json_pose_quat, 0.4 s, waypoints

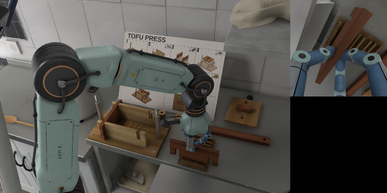R 347 -171 87, 1 0 -100, 96 29 0, 6, tips 0 -15 146, 5 7 143, -6 7 143. Base. Camera -167 -479 774, 56 54 -63, 64 -76 -9
{"arm": {"position": [0.347, -0.171, 0.087], "rotation": [0.003, 0.596, 0.803, 0.001], "gripper": 0.006, "thumb": [0.000, -0.015, 0.146], "index": [0.005, 0.007, 0.143], "middle": [-0.006, 0.007, 0.143]}, "base": [0.000, 0.000, 0.000]}

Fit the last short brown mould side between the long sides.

{"arm": {"position": [0.337, -0.122, 0.142], "rotation": [-0.020, 0.674, 0.738, -0.005], "gripper": 0.010, "thumb": [0.000, 0.008, 0.133], "index": [-0.014, -0.008, 0.127], "middle": [0.013, -0.008, 0.127]}}
